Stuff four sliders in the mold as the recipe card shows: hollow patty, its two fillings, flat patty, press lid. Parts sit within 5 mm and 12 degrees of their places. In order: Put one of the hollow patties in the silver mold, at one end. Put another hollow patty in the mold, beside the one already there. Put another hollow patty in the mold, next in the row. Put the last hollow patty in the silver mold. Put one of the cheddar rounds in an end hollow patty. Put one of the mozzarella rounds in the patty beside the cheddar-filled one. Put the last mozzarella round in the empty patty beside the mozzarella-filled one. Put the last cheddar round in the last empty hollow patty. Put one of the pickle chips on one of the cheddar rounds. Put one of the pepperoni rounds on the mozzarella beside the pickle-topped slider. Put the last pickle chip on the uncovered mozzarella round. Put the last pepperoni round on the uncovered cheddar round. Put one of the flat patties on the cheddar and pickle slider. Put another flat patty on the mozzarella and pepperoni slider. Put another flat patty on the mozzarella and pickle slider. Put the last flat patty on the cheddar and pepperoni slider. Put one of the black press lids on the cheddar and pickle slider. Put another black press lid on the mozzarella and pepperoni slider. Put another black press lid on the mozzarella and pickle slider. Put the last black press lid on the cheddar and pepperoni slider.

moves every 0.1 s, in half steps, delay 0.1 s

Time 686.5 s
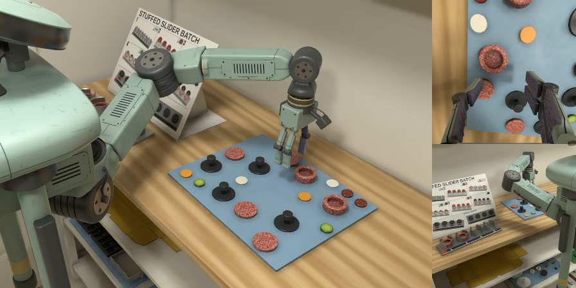C533 R557673503499600500430499429072e470627521

R522510498
R508504502
hold
hold
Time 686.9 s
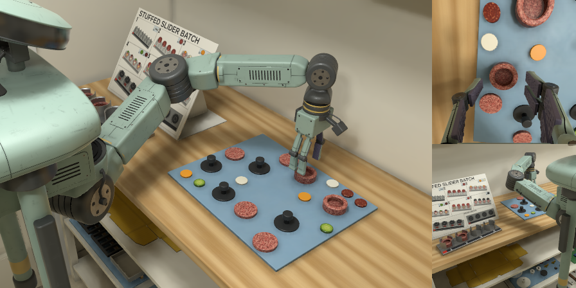C533 R564675501499600500430499429072e477629519

R498514500
R498528500
R500532500
R500526500
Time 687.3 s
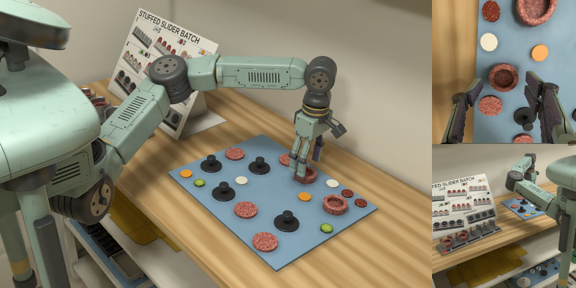C533 R564678501500600500430500429072e476630519

R500516500
R500510500
hold
hold
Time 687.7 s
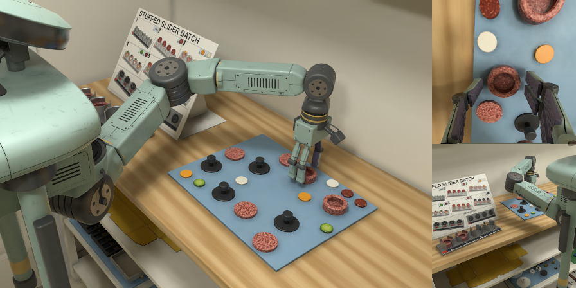C533 R564682501500600500430500429072e476632520

hold
R500500500500500498483
hold
R500500502500500500500
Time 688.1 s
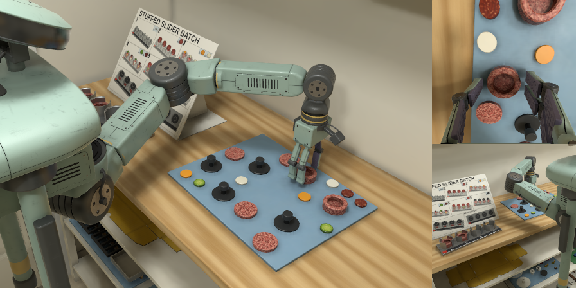C533 R564682501501600500430500429071e476632520

hold
R500500500
hold
hold
R500500500500500500497
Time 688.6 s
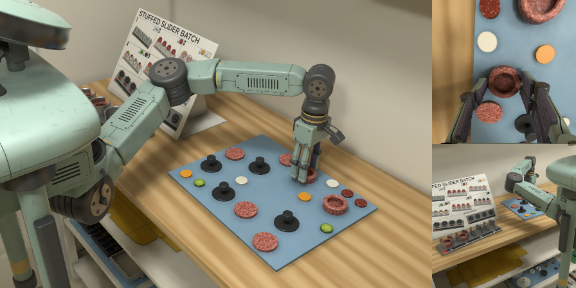C533 R564682501500600500430500429056e476632520

R500500500500500500496
R500500500500500500509
R500500500500500500490
hold
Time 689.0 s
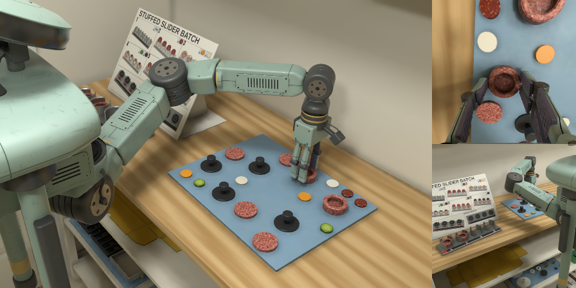C533 R564682501500600500430500429055e476632520

hold
hold
R500500500500500500510
hold
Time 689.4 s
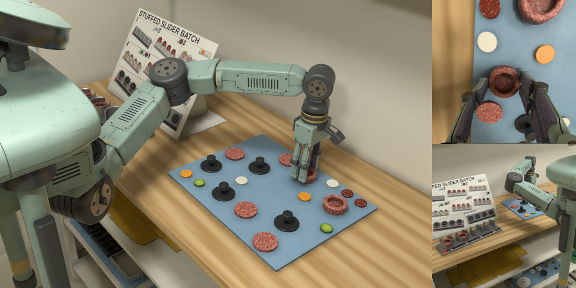C533 R564682501500600500430500429053e476632520

hold
R500500500500500500495
hold
hold
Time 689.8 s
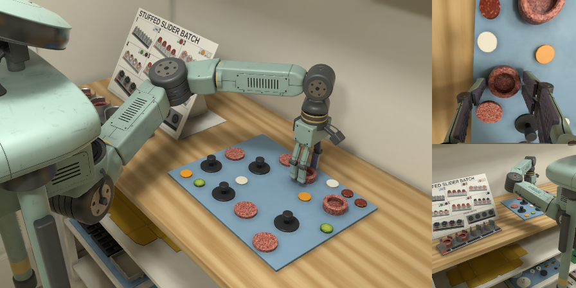C533 R564682501500600500430500429061e476632520

hold
hold
hold
R500500500500500500496
hold
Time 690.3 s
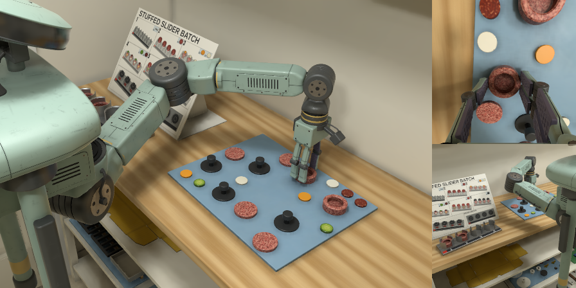C533 R564682501500600500430500429055e476632520

hold
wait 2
R500482500
R496460502
R482432506
